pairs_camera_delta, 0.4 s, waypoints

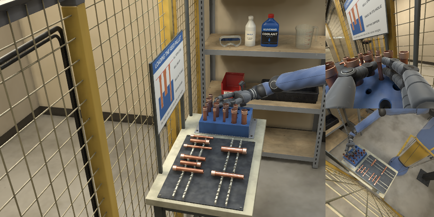R 286 -22 1904, -91 27 -32, -38 -21 90, 9, tips 0 -16 176, 15 13 178, -15 17 178. Base. Camera 976, -7 -89 -46

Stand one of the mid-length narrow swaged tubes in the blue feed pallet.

position x=+0 y=+1 z=+1 rotation rx=+0.0 ry=+0.0 rz=-0.1 grip=+3 thumb thumb_x=+0 thumb_y=-3 thumb_z=+0 index index_x=+0 index_y=+2 index_z=+0 middle middle_x=+0 middle_y=+2 middle_z=+0 | base forward=+0 left=+0 turn_left=+0.0
